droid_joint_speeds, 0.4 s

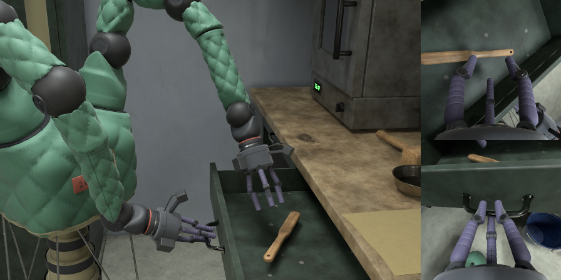R joints -1 51 70 67 137 58 -46, 442 132 700, 53 76 -37, 83 -39 40, 19. L joints 23 -2 87 60 72 6 123, 544 257 777, 54 -18 -82, 52 -69 49, 59. Torso joints 216. Camera 1117 -668 1344, -60 72 -34, 77 64 0

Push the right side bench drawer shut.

[-0.19, 0.15, -0.13, -0.17, 0.11, -0.11, 0.14, 1.00, -0.05, -0.15, -0.78, 0.95, -0.14, -0.04, 0.19, 0.42, 0.000]
